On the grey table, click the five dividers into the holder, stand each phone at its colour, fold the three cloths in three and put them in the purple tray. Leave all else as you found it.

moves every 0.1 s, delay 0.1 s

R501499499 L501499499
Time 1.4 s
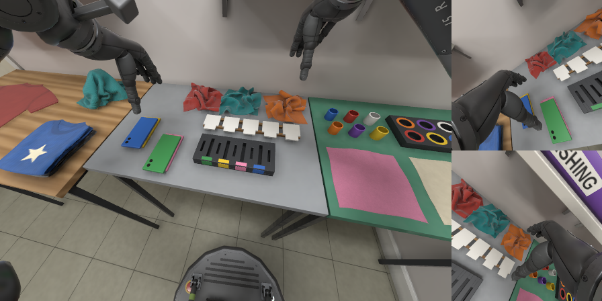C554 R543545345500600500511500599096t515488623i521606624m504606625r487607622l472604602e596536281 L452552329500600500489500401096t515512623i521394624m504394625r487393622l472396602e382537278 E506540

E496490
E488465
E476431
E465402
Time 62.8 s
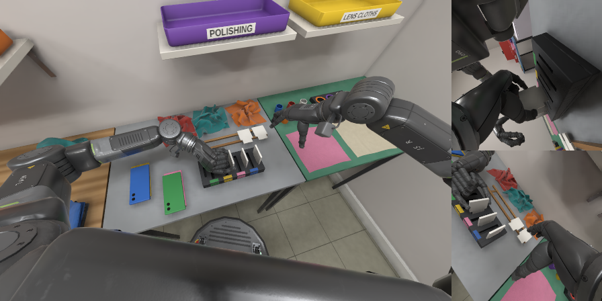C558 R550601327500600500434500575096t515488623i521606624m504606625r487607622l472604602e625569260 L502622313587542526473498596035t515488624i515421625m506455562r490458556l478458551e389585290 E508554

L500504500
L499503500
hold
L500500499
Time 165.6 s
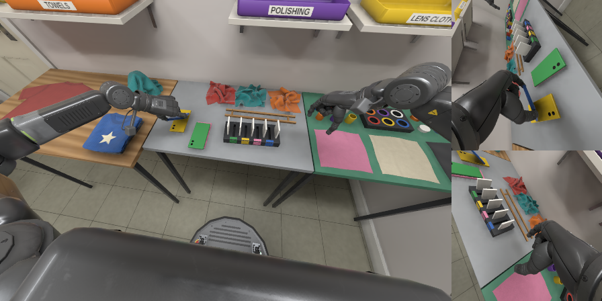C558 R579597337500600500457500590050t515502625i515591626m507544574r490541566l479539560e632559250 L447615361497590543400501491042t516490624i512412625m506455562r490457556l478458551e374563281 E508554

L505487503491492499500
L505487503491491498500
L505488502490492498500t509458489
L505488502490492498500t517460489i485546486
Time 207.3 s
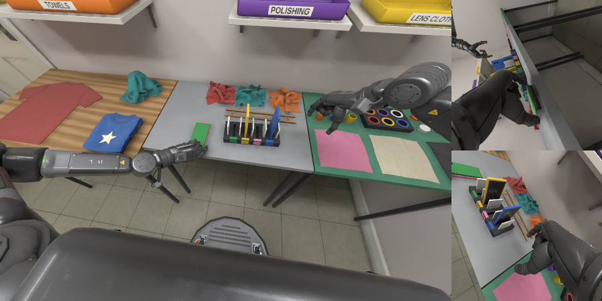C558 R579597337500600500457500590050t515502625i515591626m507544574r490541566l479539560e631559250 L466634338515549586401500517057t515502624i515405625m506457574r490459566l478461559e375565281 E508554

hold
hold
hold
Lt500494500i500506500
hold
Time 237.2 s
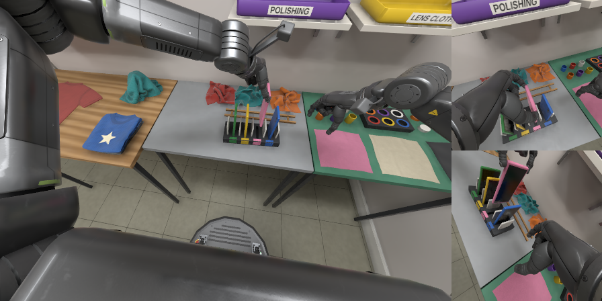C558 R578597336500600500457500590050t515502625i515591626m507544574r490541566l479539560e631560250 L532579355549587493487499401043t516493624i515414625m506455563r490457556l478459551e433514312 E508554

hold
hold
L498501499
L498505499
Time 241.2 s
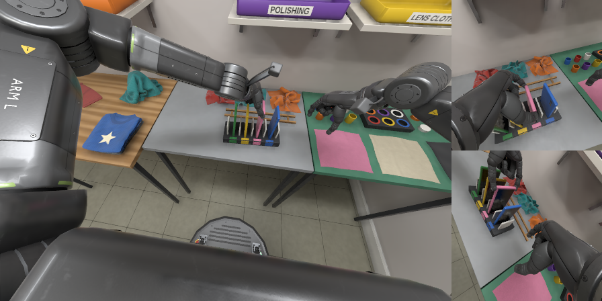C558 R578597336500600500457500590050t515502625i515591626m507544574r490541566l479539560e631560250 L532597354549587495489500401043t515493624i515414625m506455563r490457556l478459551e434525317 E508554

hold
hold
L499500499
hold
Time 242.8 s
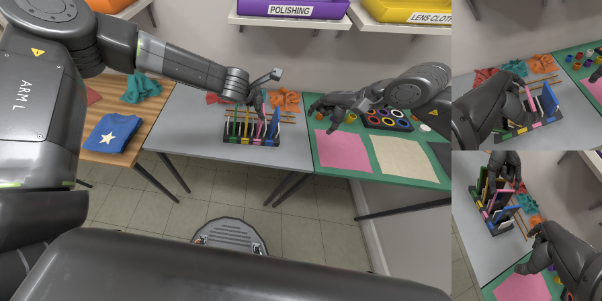C558 R578597336500600500457500590050t515502625i515591626m507544574r490541566l479539560e631560250 L533600354546588495489500401043t515493624i515414625m506455563r490457556l478459551e436526317 E508554

L501501499501500509500
L500500499501500509500e511499500
L499501499501500507500
L499501499500500505500e506505502
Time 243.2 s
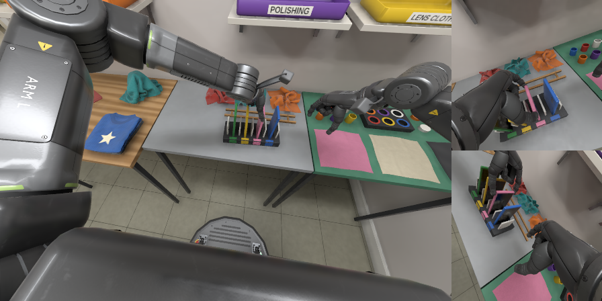C558 R578597336500600500457500590050t515502625i515591626m507544574r490541566l479539560e631560250 L533601354534594496489500401043t515493624i515414625m506455563r490457556l478459551e443524317 E508554

L499500499500500503500e502506502
hold
hold
hold
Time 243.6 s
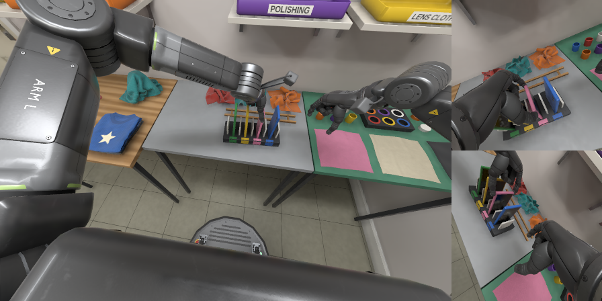C558 R578597336500600500457500590050t515502625i515591626m507544574r490541566l479539560e631559250 L533602354530595496489500401043t515493624i515414625m506455563r490457556l478459551e443525318 E508554

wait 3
L499499499
hold
L499499498
hold
hold
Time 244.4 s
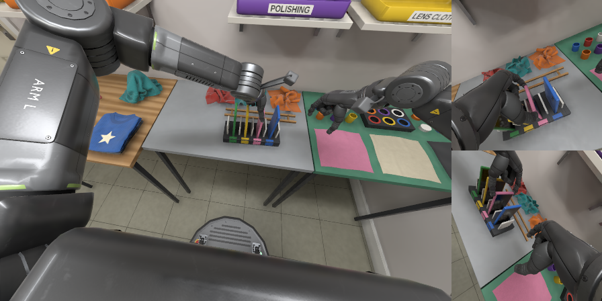C558 R578597336500600500457500590050t515502625i515591626m507544574r490541566l479539560e631559250 L533602354530595496489500401043t515493624i515414625m506455563r490457556l478459551e443525317 E508554

hold
Lt501486499i501514499
L499498499t500501500i500501500e498506502
Li500499500
Lt500502500i500499500
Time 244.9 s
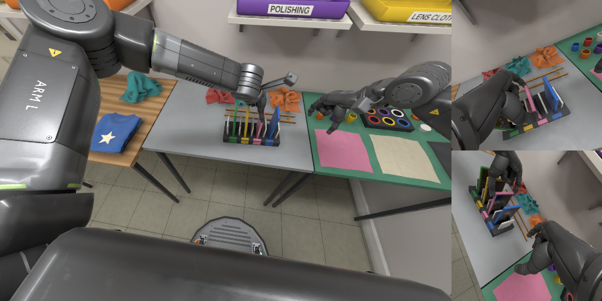C558 R578597336500600500457500590050t515502625i515591626m507544574r490541566l479539560e631560250 L533602354530595496489500401045t515494624i515413625m506455563r490457556l478459551e443527318 E508554

Lt500501500i500498500
Lt500502500i500498500
Lt500508500i500492500m500501504r500502503l500500502
Li500490500m500501507r500503504l500501503
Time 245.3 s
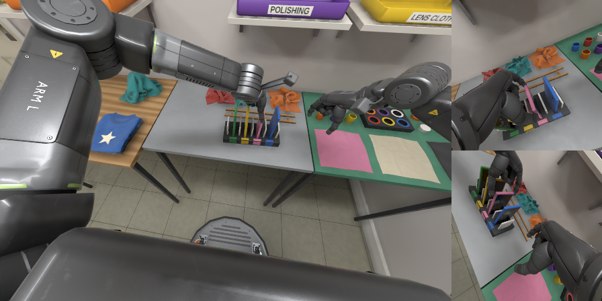C558 R578597336500600500457500590050t515502625i515591626m507544574r490541566l479539560e631560250 L533602354530595496489500401049t515496624i515410625m506455563r490457556l478459551e442527318 E508554

Li500494500m500502507r500502507l501502506
Lt501501500i500501500m500500506
Li500503500m500500504r500500504l500500503
L499497499m500499503l500500502
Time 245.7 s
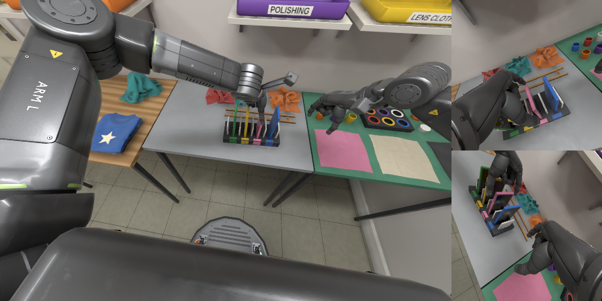C558 R578597336500600500457500590050t515502625i515591626m507544574r490541566l479539560e631560250 L533602354530595496489500401057t515503624i515404625m506457572r490460563l479461557e443527318 E508554

L498492499r500500502
L498486499m500500501
L498479499l501500501
L496476500501501501500
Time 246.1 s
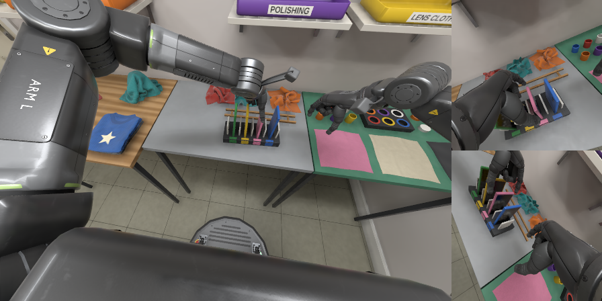C558 R578597336500600500457500590050t515502625i515591626m507544574r490541566l479539560e631560250 L533598354530595496489500401057t515502624i515404625m506456574r490460565l478461558e442526318 E508554

L491477500501502502500
L485481501501504502500
L478487503501506503500e481489494
L473492504501508504500
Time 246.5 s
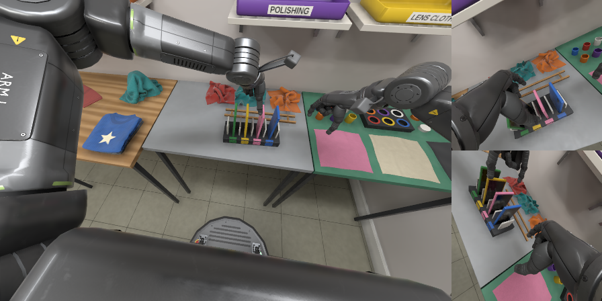C558 R578597336500600500457500590050t515502625i515591626m507544574r490541566l479539560e631560250 L528590355527596496485501401057t515502624i515404625m506457574r490460566l479461559e437521316 E508554

L470495504501508505500
L469496505502508505500
L469496504502509505500
L469496504502509505500e476497492
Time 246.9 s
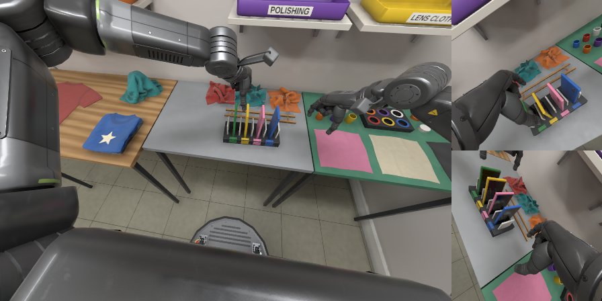C558 R578597336500600500457500590050t515502625i515591626m507544574r490541566l479539560e631560250 L516588357520598496473502404057t515502624i515404625m506457574r490460566l479461559e427519314 E508554

L469495504502508505500
L470495504502508505500
L470496504502508505500
L469496504502509505500
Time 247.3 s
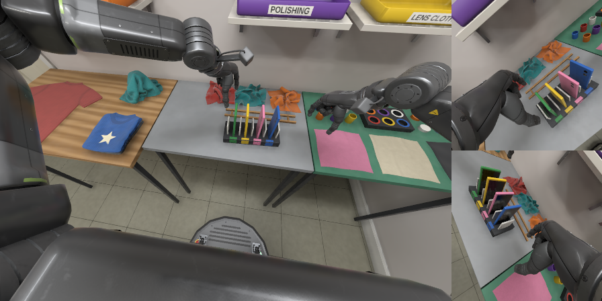C558 R578597336500600500457500590050t515502625i515591626m507544574r490541566l479539560e631560250 L503586359512599497461502408057t515502624i515404625m506457574r490460566l479461559e417518310 E508554

L469496504502509505500e479500490
L470496504501508505500
L472496503501507505500
L476497503502507504500
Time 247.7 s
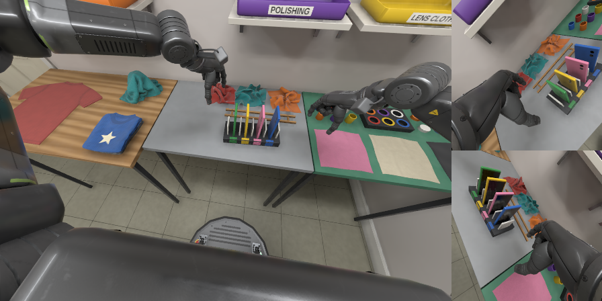C558 R578597336500600500457500590050t515502625i515591626m507544574r490541566l479539560e631560250 L490585362504600498450501414057t515502624i515404625m506457574r490460566l479461559e408519306 E508554

L481497502501506503500
L486497501501504502500
L493498500
hold
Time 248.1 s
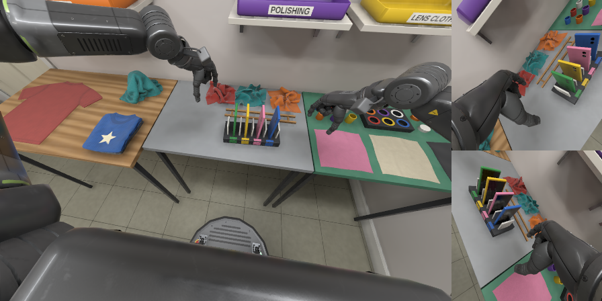C558 R578597336500600500457500590050t515502625i515591626m507544574r490541566l479539560e631560250 L482585363500600500443500418057t515502624i515404625m506457574r490460566l479461559e402521303 E508554

L500499499
hold
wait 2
B504502500
B513508499
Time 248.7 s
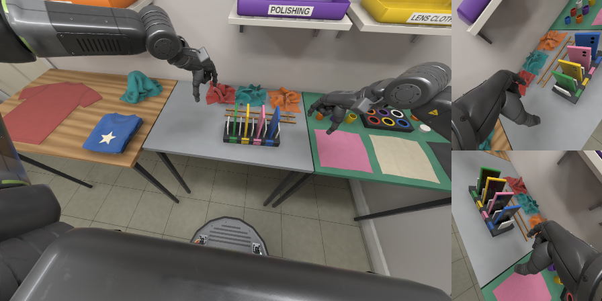C558 R578597336500600500457500590050t515502625i515591626m507544574r490541566l479539560e631560250 L482585363500600500443500418057t515502624i515404625m506457574r490460566l479461559e401521303 E508554

B525515498
L497502504499500500500 B536521497
L496503506 B545525497
B551528496
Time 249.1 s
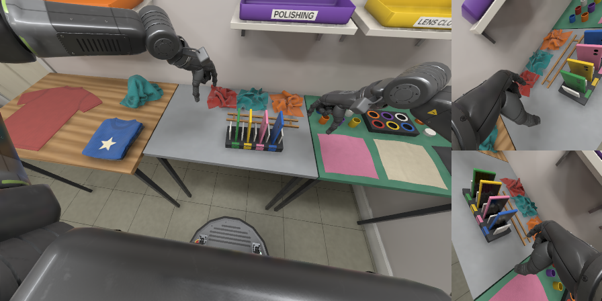C558 R578597337500600501457499590050t515502625i515591626m507544574r490541566l479539560e630560252 L482584364500600500443500418057t515502624i515404625m506457574r490460566l479461559e401521305 E508554

B553530496
B552530496
B548528497
B542524497
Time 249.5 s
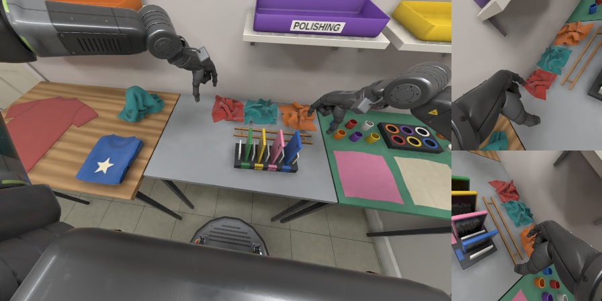C558 R578597336500600500457500590050t515502625i515591626m507544574r490541566l479539560e631560249 L482585363500600499443500418057t515502624i515404625m506457574r490460566l479461559e402521303 E508554

B533518498
B524513498
B511506499
hold
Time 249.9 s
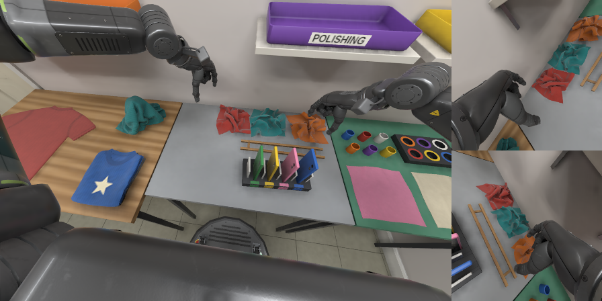C558 R578597335500600500457500590050t515502625i515591626m507544574r490541566l479539560e632559248 L482585362500600499443500418057t515502624i515404625m506457574r490460566l479461559e402520301 E508554

hold
hold
hold
L499502503
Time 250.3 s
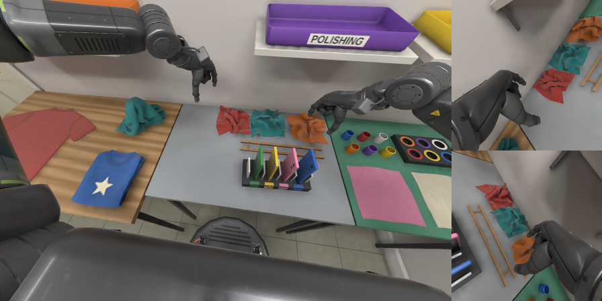C558 R578597336500600501457499590050t515502625i515591626m507544574r490541566l479539560e631560250 L482584363500600500443500418057t515502624i515404625m506457574r490460566l479461559e401521304 E508554

hold
hold
hold
hold
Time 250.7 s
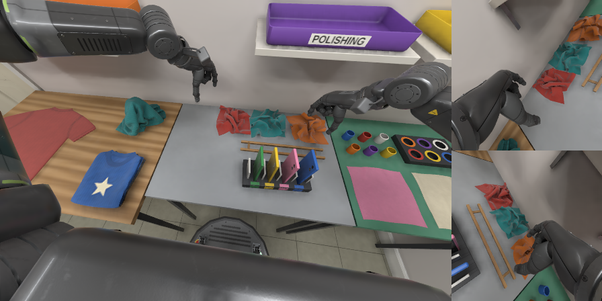C558 R578597336500600500457500590050t515502625i515591626m507544574r490541566l479539560e631560249 L482585363500600500443500418057t515502624i515404625m506457574r490460566l479461559e402521303 E508554

hold
R494501502t500502500i500498500 L500503500t500495500i500504500
R487502504500499500500t500508500i500493500 L502507499t500489500i500510500
R480504506500498500500t500510500i500490500 L503511499500499500500t500487500i500512500
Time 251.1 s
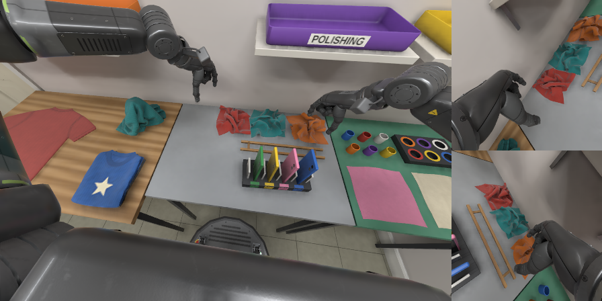C558 R578597337500600500457500590050t515502625i515591626m507544574r490541566l479539560e631560251 L482585363500600500443500418055t516501624i515405625m506457574r490460566l479461559e402521304 E508554

R476504507500498500500t500510500i500491500 L504513498t500487500i500512500
R472505508500497500500t500509500i500490500 L504516498500499500500t500488500i500512500
R470506510500497500500t500509500i500489500 L505518498t500489500i500512500
R469507511500497500500t500509500i500493500 L505519498500499500500t500491500i500511500
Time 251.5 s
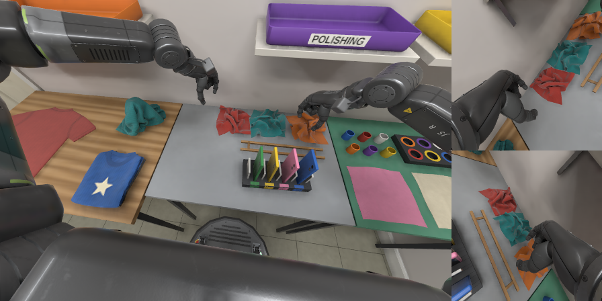C558 R568600340500600500454500589033t515514625i515579626m507544574r490541566l479539560e628562258 L484591363500600500444500417032t516486624i515421625m506457574r490460566l479461559e403523305 E508554

R469507510501497500500t500508500i500493500 L505518498500498500500t500493500i500505500
R469506510501497500500t501502499i501493499r500500499l500500499 L505518498t500498500i500503500e508504506
R469506510500497500500t500501499i500497499r499500500l500499500 L505518498501499500500t500498500
R470507510500497500500t500501500 L506517498501499500500t500496499i501507499
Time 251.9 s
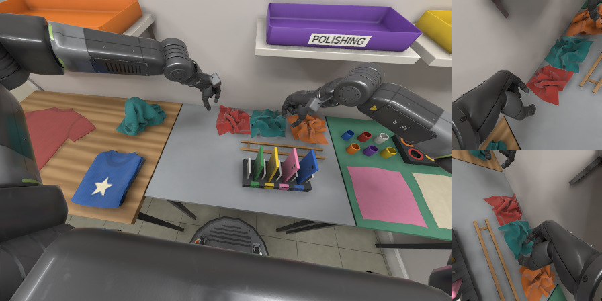C558 R553603346500600500450500586018t515523624i515568625m507544574r490541565l479539559e619566271 L487600362500600499446499416018t515477624i515430625m506457574r490460566l479461559e407526309 E508554

R470509511500497500500t500502500r500500501 L506518498t500499500i500501500
R473512512501497500500m499500501 L505518499500499500500t500495499i500506499
R475515512501496500500 L505518499500498500500t499501500i499497500
R476517512500496500500l500501500 L506517498
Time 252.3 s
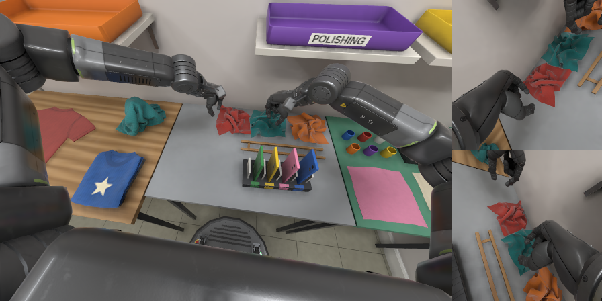C558 R542607350500600500446500584017t515524624i515569625m507544574r490540566l479538560e613568277 L489608362500600500447499415014t516474624i516433625m506457574r490460566l479461559e409529311 E508554

R476518512500496500500 L506518498t500502501
R477518512501496500500 L505518499500499500500e509509506
R477518512501496500500 L505517499500498500500
R479517512500496500500 L506516498
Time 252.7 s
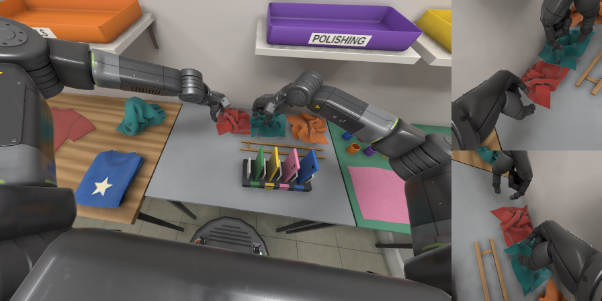C558 R532615356500600500441500581017t515525624i515569625m506544574r490540566l479539560e605572284 L492616361500600499449499414016t515475624i515431625m506457574r490460566l479461559e413534313 E508554

R481514510500497500500 L505514498501499499500
R485512508501498500500 L504512498
R489508506501498500500 L503508498
R494504503
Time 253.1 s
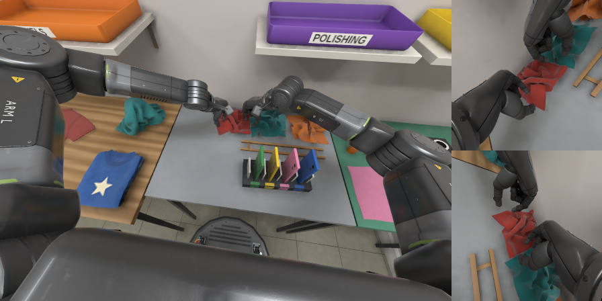C558 R524623361500600500437500578017t515525624i515569625m506544575r490540566l479539560e596575289 L494623361500600500450500413016t515475625i515431625m506457574r490460566l479461559e415539315 E508554

L500500499
hold
L500499499
hold
hold
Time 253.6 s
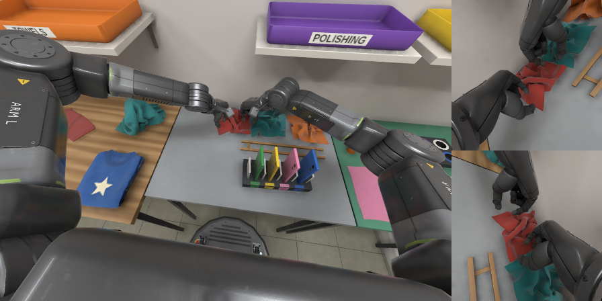C558 R523623362500600500437500577017t515525624i515569625m506544575r490540566l479539560e595576289 L494623361500600500450500413016t515475625i515431625m506457574r490460566l479461559e415539315 E508554

L501499500
hold
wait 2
Re501492501
Re502482504
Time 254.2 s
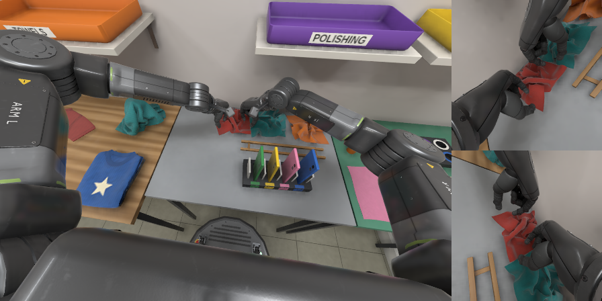C558 R523623362500600500437500577017t515525624i515569625m506544575r490540566l479539560e595576289 L495623361500600500450500413016t515475625i515431625m506457574r490460566l479461559e415539315 E508554

Re503476505
R500499499e502475506
Re501474506
Re500473505
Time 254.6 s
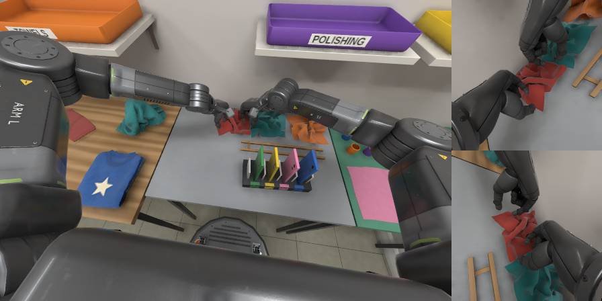C558 R523624362500600500437500577017t515525624i515569625m506544575r490540566l479539560e597564292 L495624361500600500450500413016t515475625i515431625m506457574r490460566l479461559e416540316 E508554

Re498474505
Re497482504
hold
hold
